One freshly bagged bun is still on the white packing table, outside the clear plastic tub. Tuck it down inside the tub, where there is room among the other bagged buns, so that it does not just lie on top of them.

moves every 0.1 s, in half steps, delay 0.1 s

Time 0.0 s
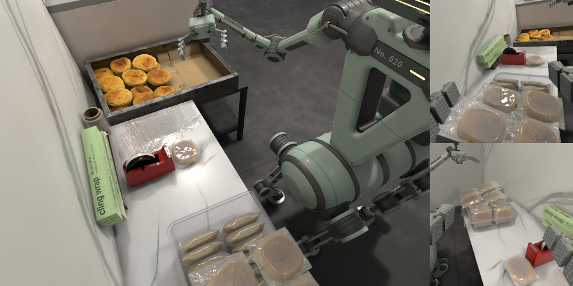C552 R490604417502511401401516500116e562641482 L542607251428514568568495573116e641640260

hold
R498508495503504499500
R497520489505508498500
R492536480510516498500
R490554472514524498500
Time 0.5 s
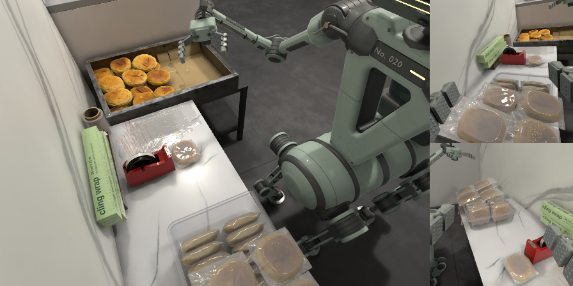C552 R489610414493517402402517510116e565643482 L542607251428514568568495573116e641640260

R488564467517528497500
R486568466518528496500
R487570464518530496500
R487570464520530497500
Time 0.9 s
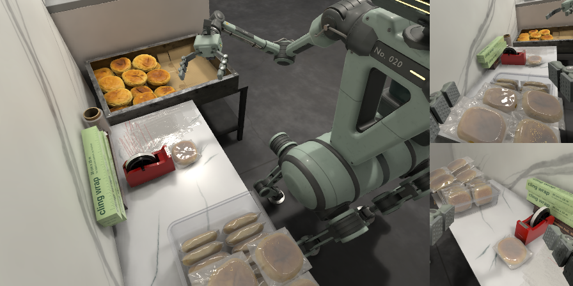C552 R487623407475528407406517531116e575646481 L542607251428514568568495573116e641640260

R486568466520530497500
R486568466520530497500
R489568465520530497500e521510490
R489568465518530496500e514516485
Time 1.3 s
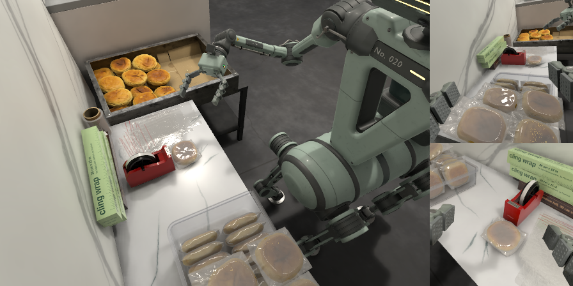C552 R483640398454544423418512556116e581648481 L542607251428514568568495573116e641640260

R486570466518530496500e507522477
R486570466520530497500
R488566467519528498500
R490564468517528497500
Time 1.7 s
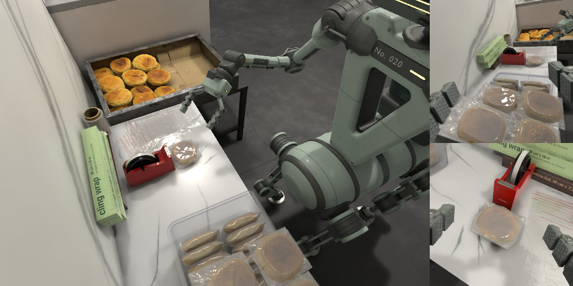C552 R481654392441553439431506572116e582654473 L542607251428514568568495573116e641640260

R491552473515524497500
R493534483512516499500
R496520491507510499500
hold
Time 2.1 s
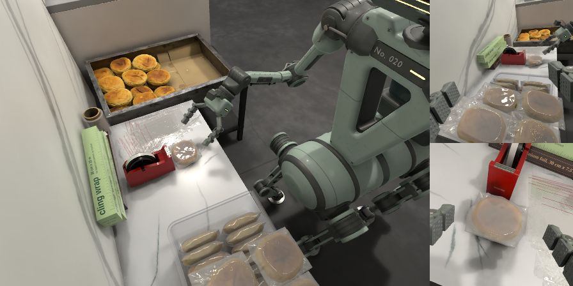C552 R479662387434558452441500581116e582660462 L542607251428514568568495573116e641640260

hold
hold
R498502499500498500500
R491514495500496500500
R484528492500492500500
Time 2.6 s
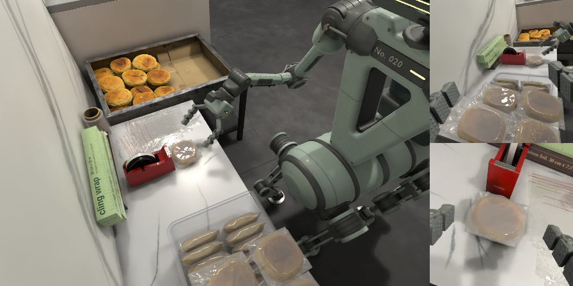C552 R479663387435559452441500581116e582660462 L542607251428514568568495573116e641640260

R478540486500490500500
R473546482500490500500
R472546479500492500500
R476542481
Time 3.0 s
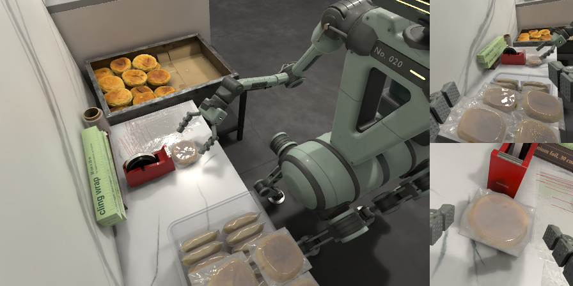C552 R473672383438559448435500576116e577660462 L542607251428514568568495573116e641640260

R481532484
R487526486
R492514494
hold
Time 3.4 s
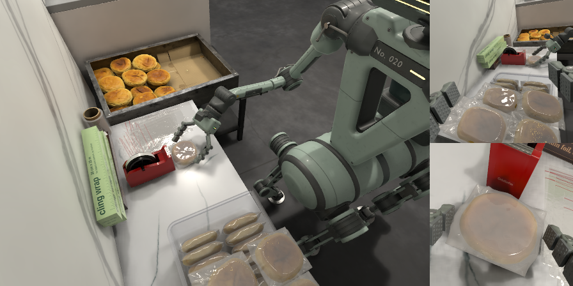C552 R470679380439559447435500576116e576661459 L542607251428514568568495573116e641640260

hold
R500500500500500500471
hold
hold
hold
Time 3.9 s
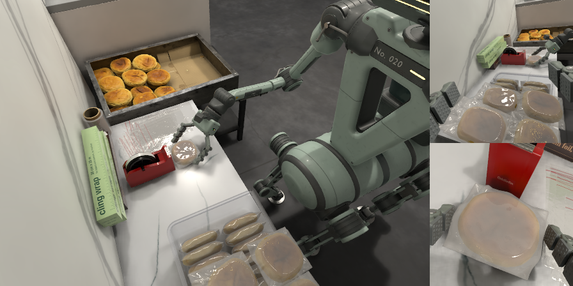C552 R469679380439559447435500576116e576661459 L542607251428514568568495573116e641640260

hold
hold
hold
hold
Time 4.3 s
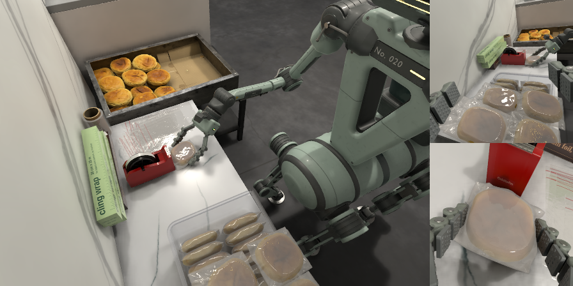C552 R470679380439559447435500576088e576661459 L542607251428514568568495573116e641640260

hold
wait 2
R502486501
R505468503
R508450506
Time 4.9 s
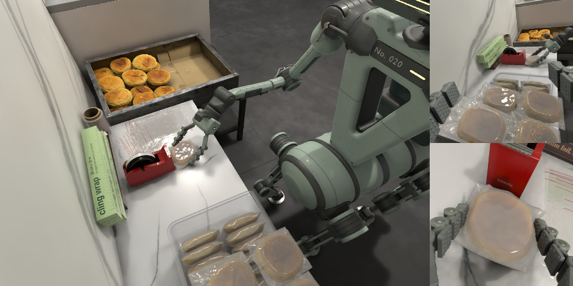C552 R470675381439559447435500576088e575661460 L542607251428514568568495573116e641640260

R511438510
R509446509
R506464505
R503482504
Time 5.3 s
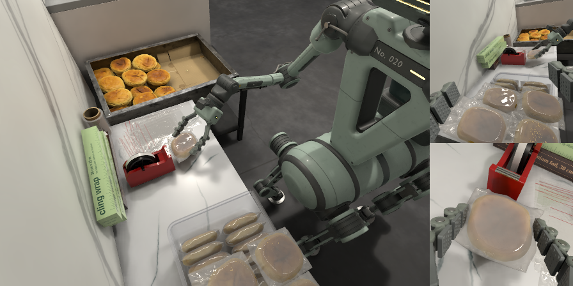C552 R472664382439559447435500576088e573659462 L542607251428514568568495573116e641640260

R500494500
hold
hold
hold
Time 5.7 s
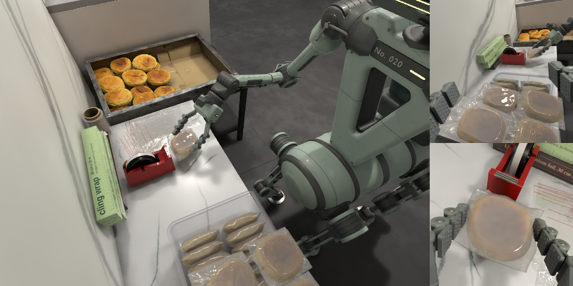C552 R472664382439559447435500576088e573659462 L542607251428514568568495573116e641640260

hold
hold
hold
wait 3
R506496496497508492500
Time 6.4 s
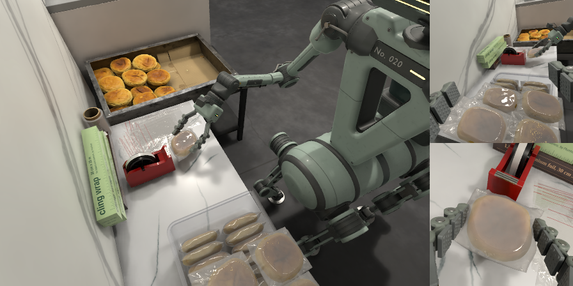C552 R472664382439559447435500576088e573659462 L542607251428514568568495573116e641640260

R514494489496518482500
R520488479493526474500
R525484473492534467500
R528480467491536464500
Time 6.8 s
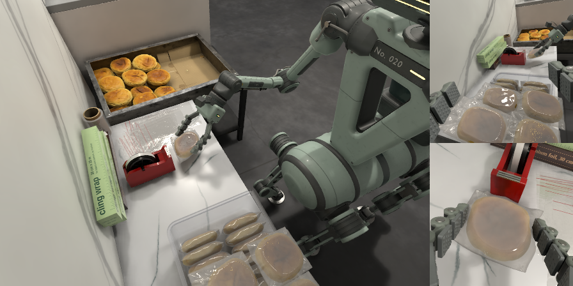C552 R476662379441566454448512585088e570663450 L542607251428514568568495573116e641640260

R528478463491536464500e452508423
R526476457492536462500e432494440
R526474453492536462500e422482451
R526472450492536462500e421474448
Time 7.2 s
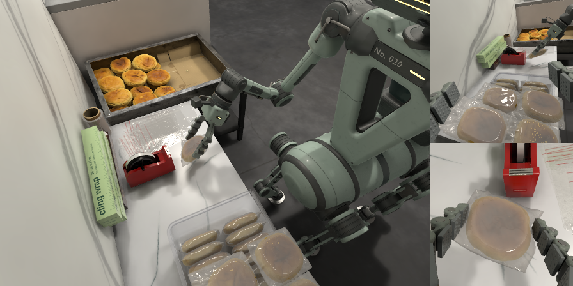C552 R482657370450579465479528594088e557663436 L542607251428514568568495573116e641640260

R526470448491536461500e425472444
R527470444490536463500e430468439
R527470439490536463500e427458449
R526468437491536461500e409436485
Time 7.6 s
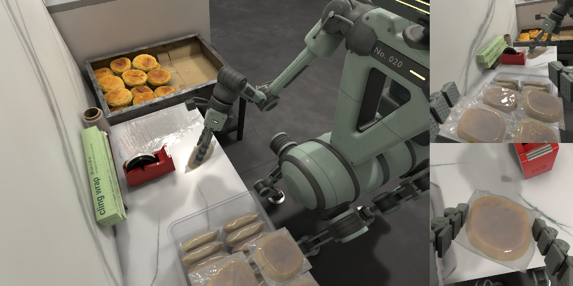C552 R488650357467590472520536591088e541655424 L542607251428514568568495573116e641640260

R525470439491536461500e405422501
R527474439492538462500e425430488
R527476435490536463500e448446471
R526478432488536462500e466460460
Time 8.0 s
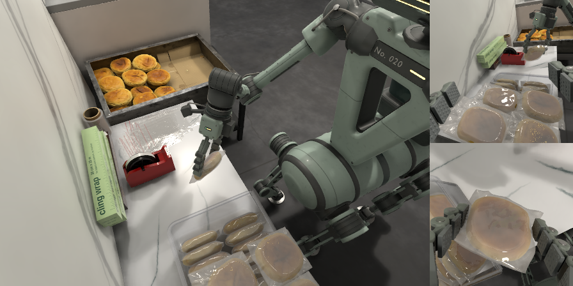C552 R494644345483595475550531581088e524640420 L542607251428514568568495573116e641640260

R526484432488536462500e477470457
R528490433490536463500e483476462
R527496435490536463500e489480469
R525502439490536463500e494486481
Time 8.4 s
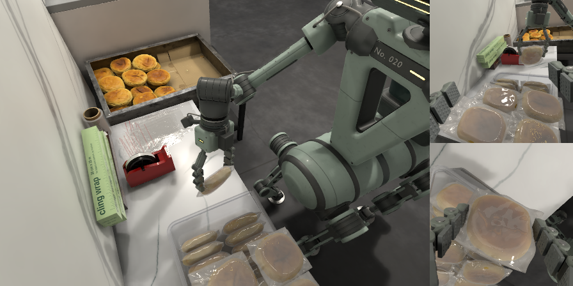C552 R500641328504595469580515558088e520634411 L542607251428514568568495573116e641640260

R523508447491534466500e496490491
R518512460490526475500e495494504
R513510475493518483500e495496511
R505506489e495498509
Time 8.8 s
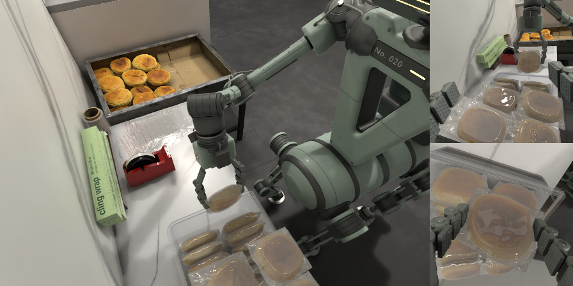C552 R504643319515592463591502541088e518632410 L542607251428514568568495573116e641640260

hold
hold
R500500500498500499500
hold
